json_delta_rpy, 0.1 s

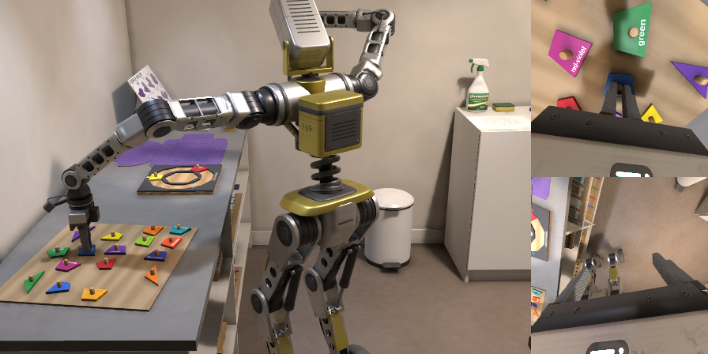R 394 -249 355, 0 0 -100, 0 -100 0, 110. L 168 696 29, 0 0 -100, 86 -51 0, 11. Base. Camera -1405 1116 794, 78 -51 -35, -56 -83 -3

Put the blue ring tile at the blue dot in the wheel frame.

{"left": {"position": {"x": 0.5, "y": -0.3, "z": 9.2}, "grip": 0.00}}
